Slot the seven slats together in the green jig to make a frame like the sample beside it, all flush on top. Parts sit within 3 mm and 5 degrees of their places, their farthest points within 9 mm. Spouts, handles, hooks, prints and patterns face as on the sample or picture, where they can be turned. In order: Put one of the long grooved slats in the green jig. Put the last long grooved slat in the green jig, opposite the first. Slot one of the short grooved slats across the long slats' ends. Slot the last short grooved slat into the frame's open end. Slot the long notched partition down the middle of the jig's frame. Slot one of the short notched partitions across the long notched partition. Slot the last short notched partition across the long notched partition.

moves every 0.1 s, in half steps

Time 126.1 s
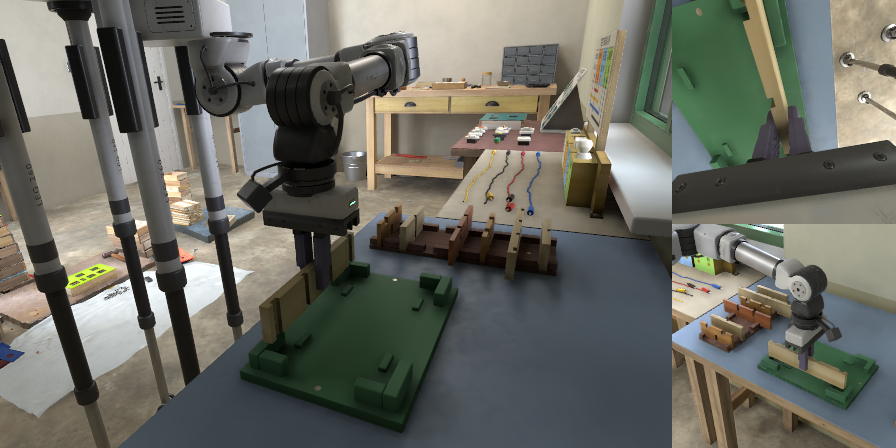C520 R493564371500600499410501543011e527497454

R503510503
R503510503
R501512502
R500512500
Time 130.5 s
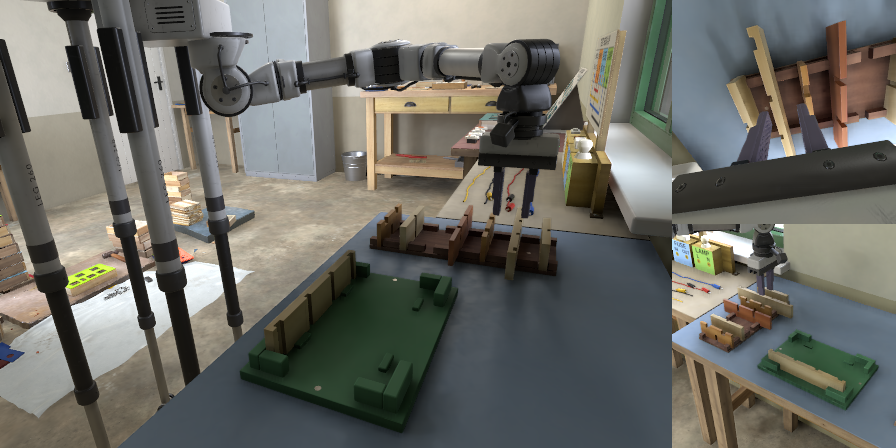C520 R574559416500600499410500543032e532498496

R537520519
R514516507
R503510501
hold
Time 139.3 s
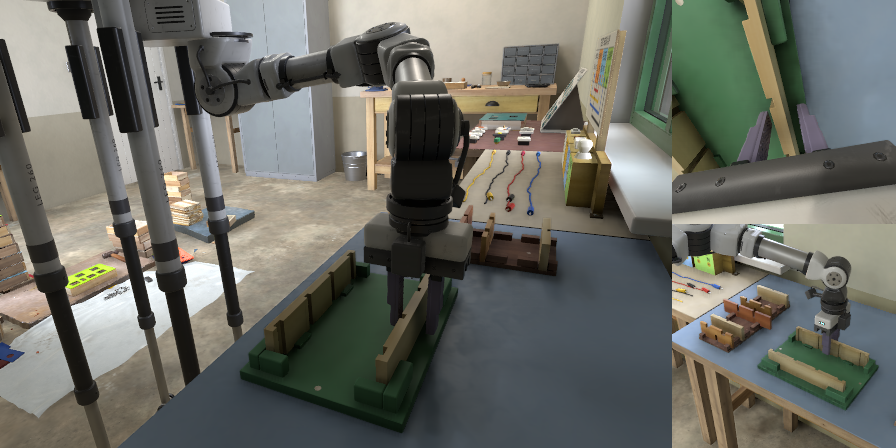C520 R523571358499600500590501457032e523494446

R503440503
R510430509
R532446528
R556472548
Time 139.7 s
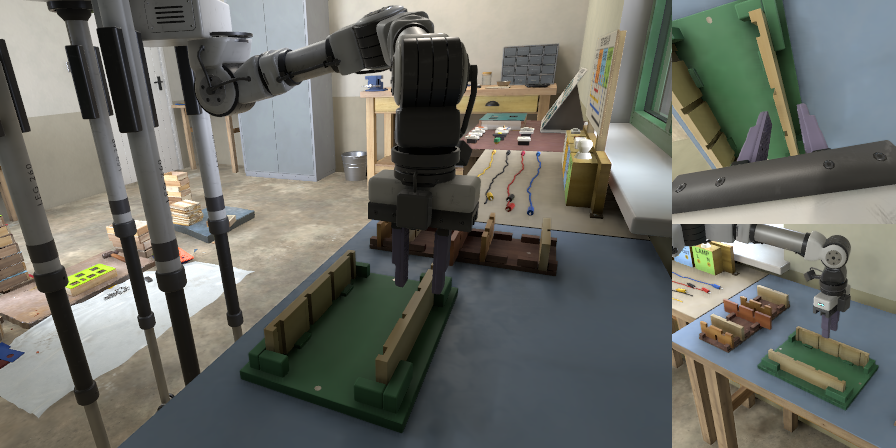C520 R526558360499600500590500457032e524487450

R577492567
R590498576
R594500581
R594500581
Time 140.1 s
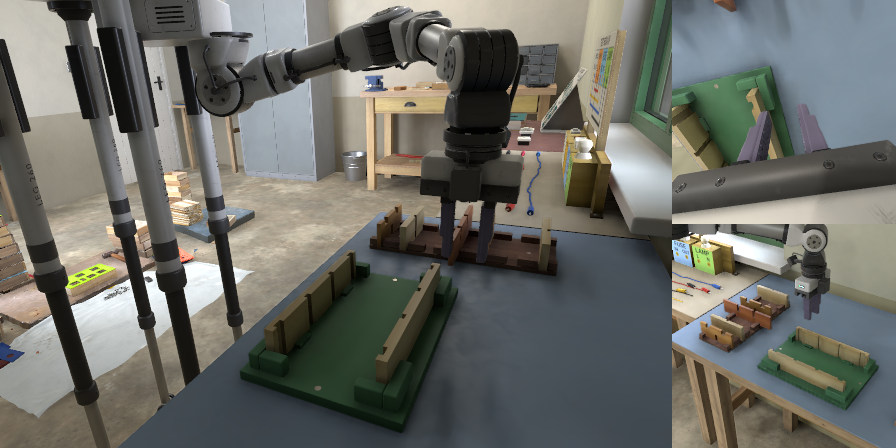C520 R544557376499600499590501457032e528486464

R595502583
R595502583499500498500
R595502583
R597500582
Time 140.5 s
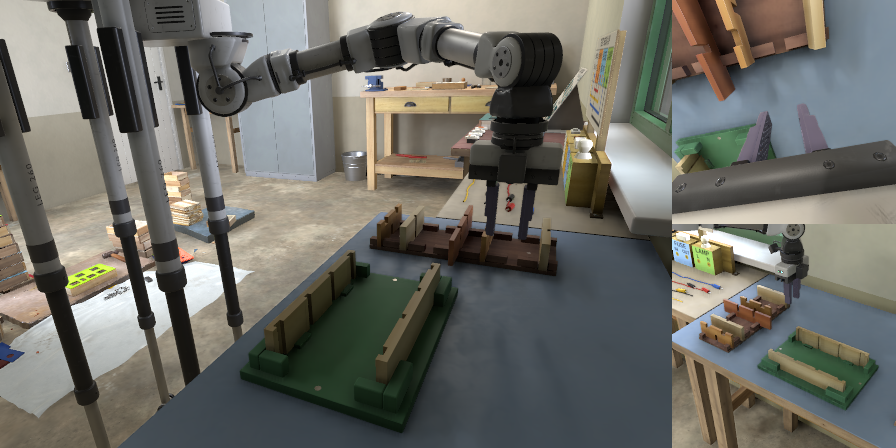C520 R564557394500600499590500457032e531487477

R594500581
R591502578
R577510567
R560518552
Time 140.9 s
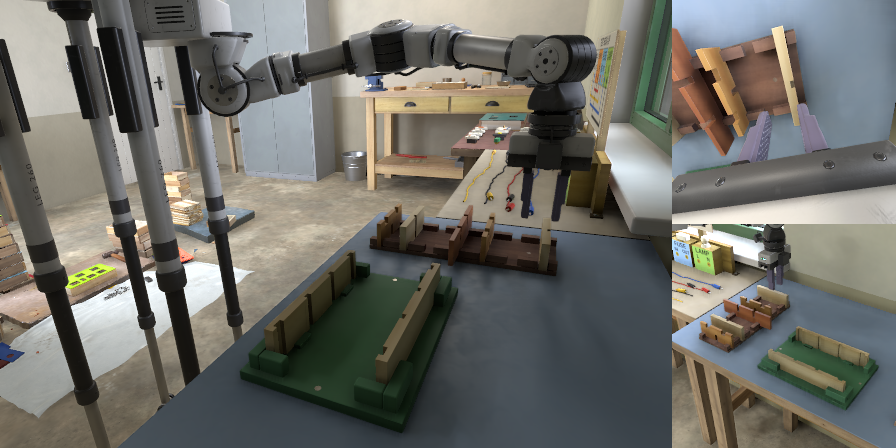C520 R583558410500600499590500457032e532490484

R535520530
R516516511
R503510501
hold
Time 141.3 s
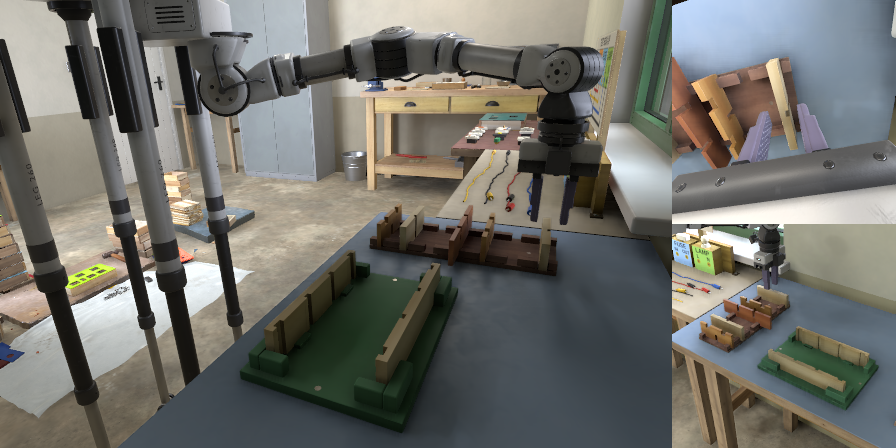C520 R588561414500600499590500457032e532493484

hold
hold
R500512500
R498528501499500498500
R497542499
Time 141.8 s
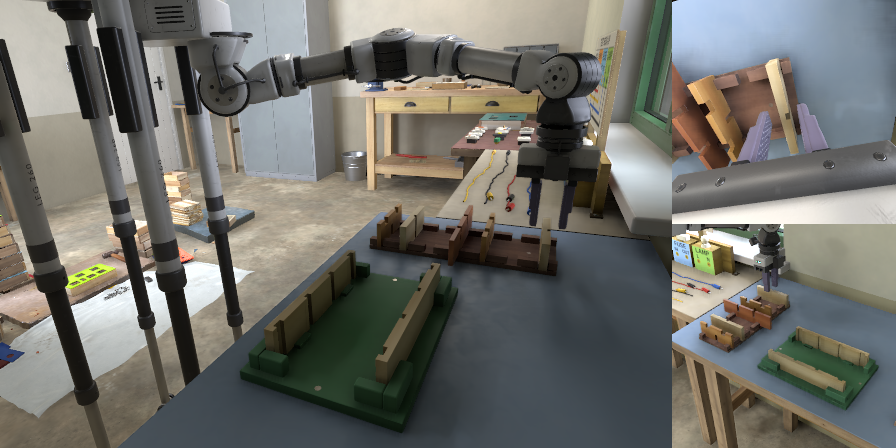C520 R588564414501600499590499457032e532494485

R498546501
R500540500
R500526500
R500512500
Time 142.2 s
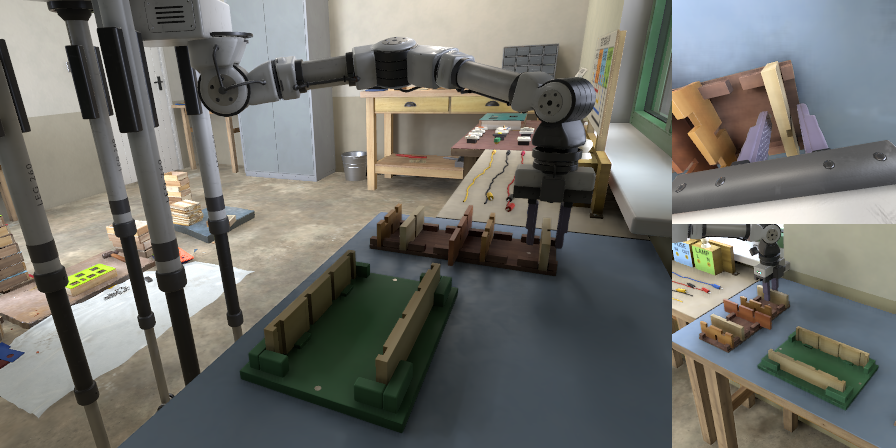C520 R587572414501600499590499457032e533498485

hold
hold
R500500500500500500468
hold
hold
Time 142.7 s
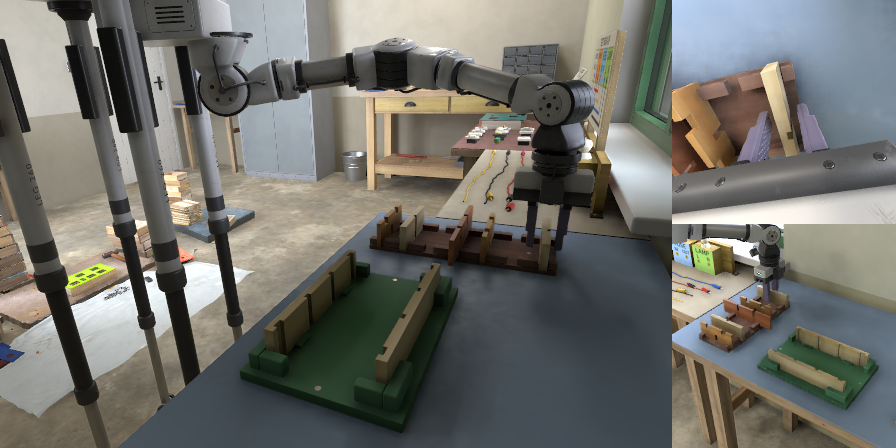C520 R587573414501600499590499457025e533498485

hold
hold
hold
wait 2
R500484500
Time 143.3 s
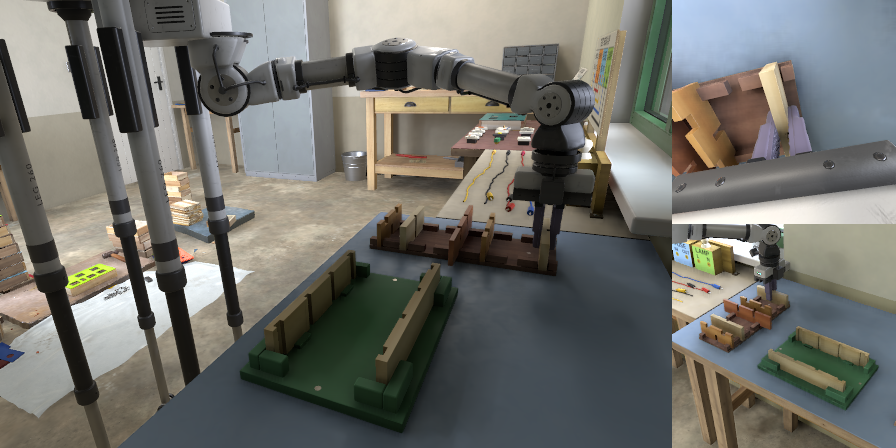C520 R587573414501600499590499457011e533498485

R500464500
R500438500
R497422499500502500500
R482428493500512500500
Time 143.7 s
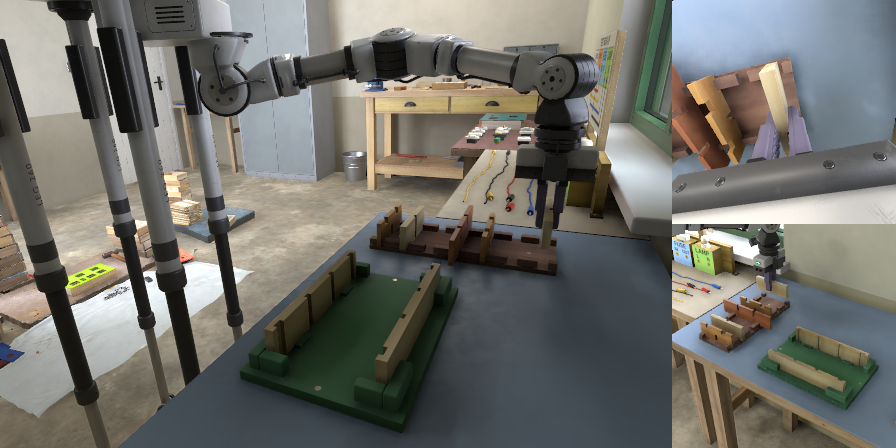C520 R587561414501600499590498456011e532492485

R460446485501526502500
R433472471501546502500
R407490462500562500500e497492514
R391498456500572500500
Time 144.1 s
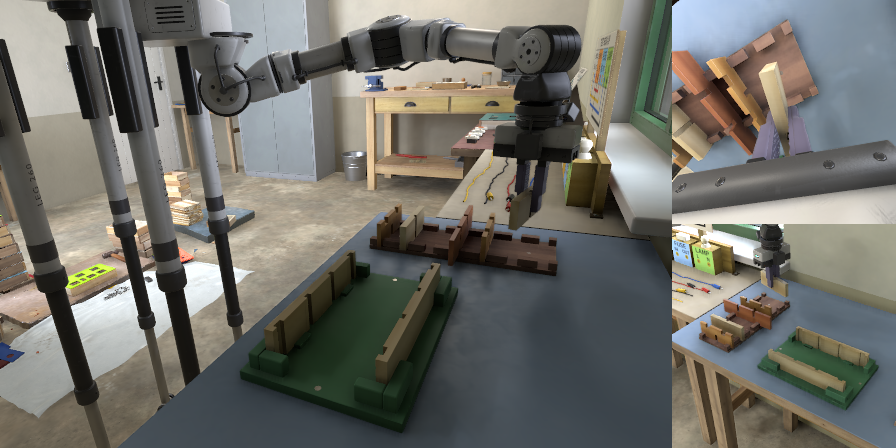C520 R574554408501600499572499431011e531487488

R389498457501574502500
R387500456499576503500
R386500454499576503500
R386500454501576502500
